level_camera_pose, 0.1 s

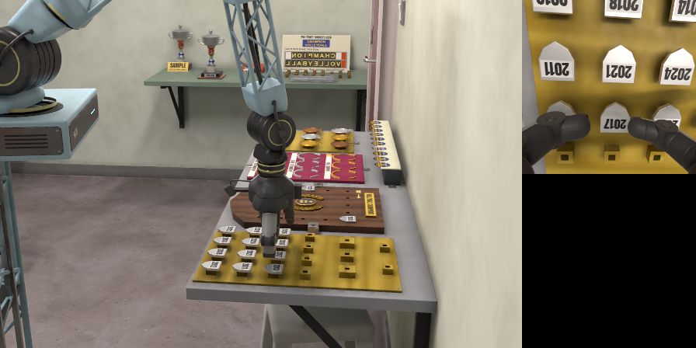R 22 608 1366, 1 100 5, 12 -5 99, 38, tips 0 -31 157, 30 124 157, 0 30 160, -30 125 157. Base. Camera 651, 0 30 95, 100 0 0
R506652591501600505512495599038t500500500i500500500m500500500r500500500 B500500500

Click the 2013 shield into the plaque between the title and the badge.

R506654582501600504512496599038
